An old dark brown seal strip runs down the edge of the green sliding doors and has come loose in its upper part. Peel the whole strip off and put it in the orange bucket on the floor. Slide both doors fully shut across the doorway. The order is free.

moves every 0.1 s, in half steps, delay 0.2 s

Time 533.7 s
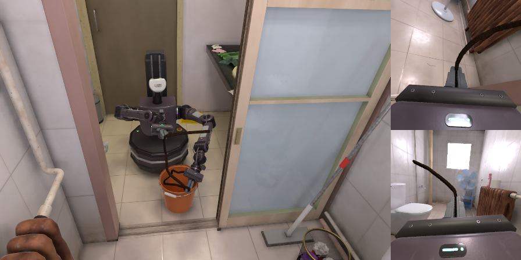C534 R472685506524479405404483480004e389714612 L503779500468553422413451502004e535738630

hold
hold
L501500502
hold
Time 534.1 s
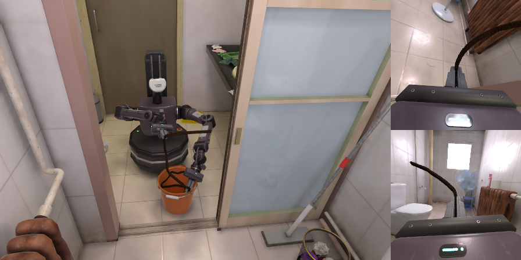C534 R472685506524478405404483480004e389714612 L503779500468553421413451502004e535738630

hold
hold
hold
hold
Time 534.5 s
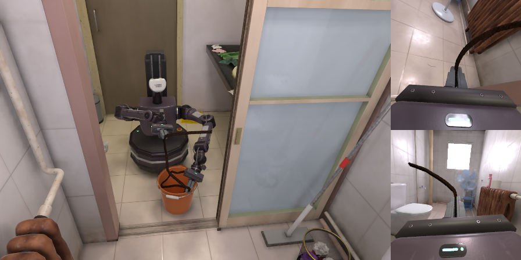C534 R472685506524478405404483480004e389714612 L503779500468553421413451502004e535738630

hold
hold
hold
hold
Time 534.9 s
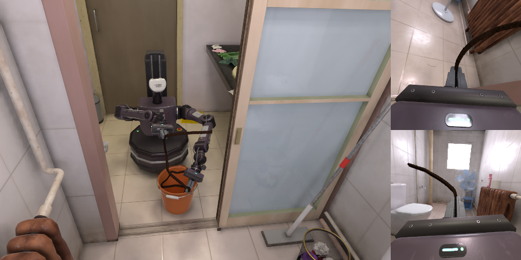C534 R472685506524478405404483480004e389714612 L503779500468553421413451502004e535738630

hold
hold
hold
hold
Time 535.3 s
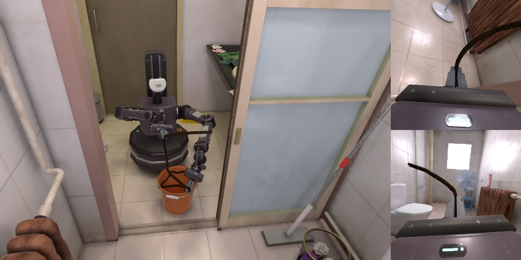C534 R472685506524478405404483480004e389714612 L503779500468553421413451502004e535738630

hold
hold
hold
hold
